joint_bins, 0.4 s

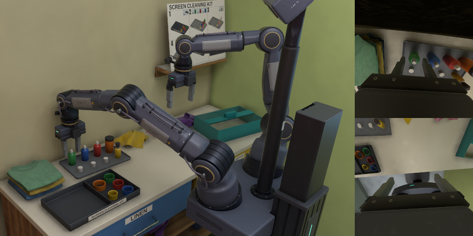R joints -52 27 -10 85 -10 83 45, 377 28 292, 0 0 -100, 0 -100 0, 110. L joints 11 60 -2 41 -18 75 -8, 648 357 66, 0 0 -100, 1 -100 0, 46. Torso joints 501. Base. Camera -549 1070 854, 61 -68 -41, -72 -69 7

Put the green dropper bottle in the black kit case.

128 128 128 128 128 128 128 255 130 135 128 127 128 122 128 108 128 128 128 128
